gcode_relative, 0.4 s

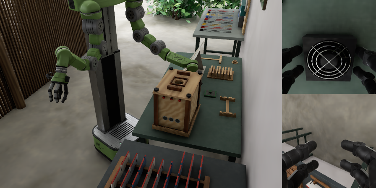R 330 -665 351, 26 -51 -82, -39 72 -57, 37, tips 18 -26 147, 18 27 146, -18 26 147, -18 -26 146. L 572 278 27, 0 0 -100, 16 -99 0, 84, tips 19 49 147, 18 -51 147, -18 -52 147, -18 51 146. Base. Camera 1465 -1132 1085, -60 59 -54, 72 70 -4

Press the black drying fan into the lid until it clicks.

T1 G91 G1 X0.0 Y0.0 Z0.0 A0.0 B0.0 C0.0 S37.2
T2 G91 G1 X0.0 Y0.0 Z0.0 A0.0 B0.0 C0.0 S75.4
T2 M100 (thumb) 0.0 -4.1 0.0
T2 M100 (index) 0.0 1.8 0.0
T2 M100 (middle) 0.0 4.1 0.0
T2 M100 (ring) 0.0 -1.7 0.0
